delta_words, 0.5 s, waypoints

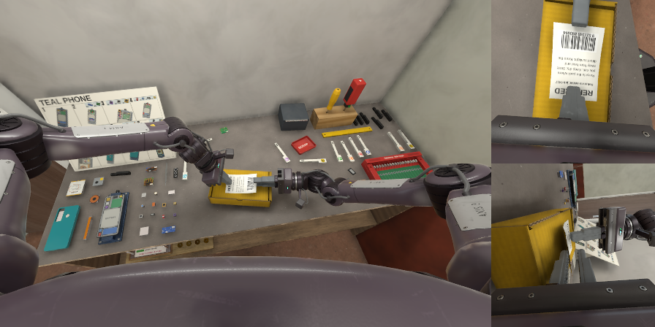R 43 638 329, -99 15 7, -15 -99 1, 14. L -64 648 336, 43 90 -3, -7 0 -100, 0. Base. Head 0 57. Camera 1522, 0 84 54, 100 0 0

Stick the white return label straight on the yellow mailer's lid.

R right 62 up 12 near 4 tipaway 0 L down 5 tipaway 0 B500500500 E501500
